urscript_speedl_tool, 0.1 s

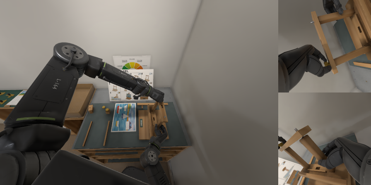R 126 569 253, -9 23 97, 98 20 4, 15, tips 13 23 105, 18 50 106, 2 51 105, -11 51 102, -23 46 92. L 138 464 402, 46 62 63, -72 -16 68, 8, tips 16 -26 103, 13 -55 105, 5 -38 53, -8 -36 47, -18 -35 43. Base. Head 17 46. Camera 723, 0 72 69, 100 0 0

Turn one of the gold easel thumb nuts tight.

speedl(in_tool([0.000, 0.000, 0.000, 0.00, 0.00, 0.00]), a=5) # right
rq_move(254) # right
set_thumb([0.000, 0.000, 0.000]) # right
set_index([0.000, 0.000, 0.000]) # right
set_middle([0.000, 0.000, 0.000]) # right
set_ring([0.000, 0.000, 0.000]) # right
set_little([0.000, 0.000, 0.000]) # right
speedl(in_tool([0.000, 0.000, 0.000, -0.52, 0.04, -0.35]), a=5) # left
rq_move(227) # left
set_thumb([0.000, 0.000, 0.000]) # left
set_index([0.000, 0.000, 0.000]) # left
set_middle([0.000, 0.000, 0.000]) # left
set_ring([0.000, 0.000, 0.000]) # left
set_little([0.000, 0.000, 0.000]) # left
set_base([0.000, 0.000, 0.00])
set_head([0.00, 0.00])
